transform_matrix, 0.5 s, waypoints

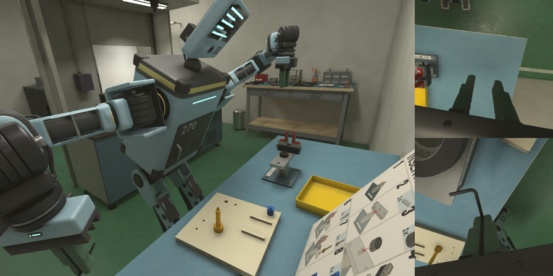R 310 -614 132, 4 20 -98, -83 -54 -15, 3. L 389 319 315, 0 1 -100, 18 98 1, 28. Base. Camera 625 -714 434, -51 79 -34, 85 53 -4
right matrix: 0.558 -0.829 0.042 0.310 -0.817 -0.540 0.201 -0.614 -0.144 -0.146 -0.979 0.132; gripper: 0.003
left matrix: -0.983 0.184 -0.003 0.389 0.184 0.983 0.006 0.319 0.004 0.006 -1.000 0.315; gripper: 0.028
base: 0.000 0.000 0.000

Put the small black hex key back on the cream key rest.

right matrix: 0.099 -0.995 0.018 0.289 -0.994 -0.098 0.053 -0.731 -0.051 -0.023 -0.998 0.100; gripper: 0.000
left matrix: -0.983 0.184 -0.003 0.389 0.184 0.983 0.007 0.320 0.005 0.006 -1.000 0.314
